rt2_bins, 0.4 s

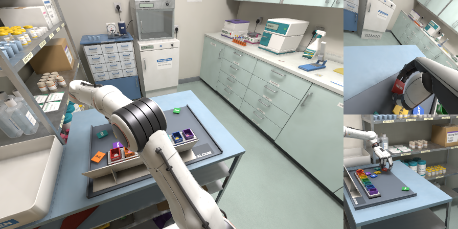R 728 183 55, 0 0 -100, 49 -87 0, 47, tips 22 32 176, 33 101 178, 9 101 178, -14 60 80, -31 59 72. Base. Camera 23 128 632, 72 -27 -64, -34 -94 0

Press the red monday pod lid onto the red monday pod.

0 86 137 141 128 127 181 194 128 128 128 128 128 128 128 128 128 128 128 128 128 128 128 128 128 128
